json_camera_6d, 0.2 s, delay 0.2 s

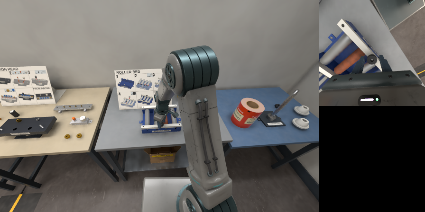R 15 112 786, 0 70 72, -50 62 -61, 44. Base. Camera 726, 0 -70 -71
{"arm": {"position": [0.015, 0.112, 0.786], "rotation": [0.865, 0.361, -0.348, -0.501, 0.617, -0.606], "gripper": 0.044}, "base": [0.000, 0.000, 0.000]}

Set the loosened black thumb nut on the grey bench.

{"arm": {"position": [0.014, 0.112, 0.786], "rotation": [0.846, 0.384, -0.370, -0.533, 0.604, -0.593], "gripper": 0.044}, "base": [0.000, 0.000, 0.000]}
